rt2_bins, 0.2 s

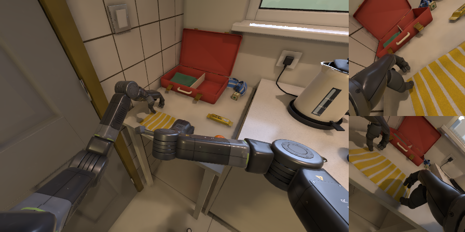R 491 94 867, 28 -2 -96, 94 -19 27, 35, tips 15 21 124, 24 72 125, 6 72 125, -10 40 67, -21 39 60. L 659 246 859, 13 -8 -99, -90 40 -15, 35, tips 15 -22 124, 24 -72 125, 6 -72 125, -9 -40 66, -22 -39 60. Base. Head 13 38. Camera 119 21 1337, 71 18 -68, 23 -97 -2

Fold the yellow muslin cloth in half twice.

0 128 128 125 127 128 128 161 128 128 128 128 128 128 128 128 128 128 128 128 128 128 128 128 128 128 128 128 128 164 128 128 128 128 128 128 128 128 128 128 128 128 128 128 128 128 128 128 128 128
